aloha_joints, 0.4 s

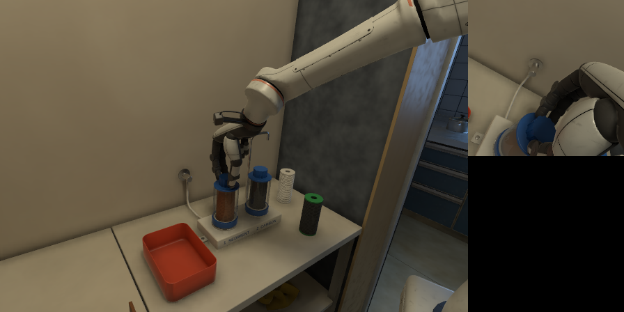R joints 4 10 110 -37 33 36, 660 -67 993, -1 1 -100, 90 -44 -1, 35, tips 23 37 176, 34 93 177, 8 94 177, -14 60 80, -31 59 72. Torso joints 496. Base. Camera 271 488 1326, 51 -78 -37, -82 -57 6
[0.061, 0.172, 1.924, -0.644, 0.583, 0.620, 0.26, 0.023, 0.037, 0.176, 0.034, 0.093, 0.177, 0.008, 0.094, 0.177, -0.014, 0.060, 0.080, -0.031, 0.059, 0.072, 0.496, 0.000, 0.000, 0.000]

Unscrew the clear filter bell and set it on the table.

[0.155, 0.166, 1.934, -0.098, 0.470, -0.143, 0.15, 0.020, 0.060, 0.170, 0.032, 0.085, 0.175, 0.008, 0.083, 0.173, -0.014, 0.060, 0.079, -0.030, 0.059, 0.073, 0.496, 0.000, 0.000, 0.000]
